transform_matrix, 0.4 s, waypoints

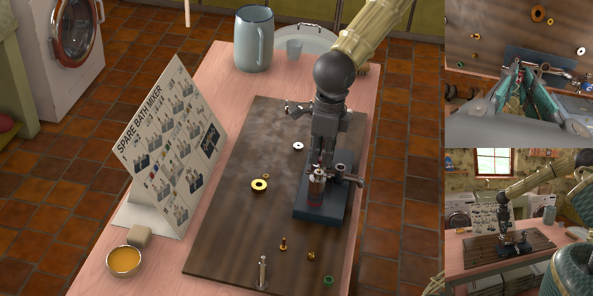R 639 7 1046, 0 -1 -100, -28 -96 0, 14. Base. Camera 796 1008 1925, 6 -75 -65, -100 -7 0
matrix: 0.960 -0.281 0.000 0.639 -0.281 -0.960 -0.005 0.007 0.002 0.005 -1.000 1.046; gripper: 0.014
base: 0.000 0.000 0.000

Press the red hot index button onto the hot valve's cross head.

matrix: 0.957 -0.289 0.000 0.641 -0.289 -0.957 0.001 0.017 0.000 -0.001 -1.000 1.038; gripper: 0.000
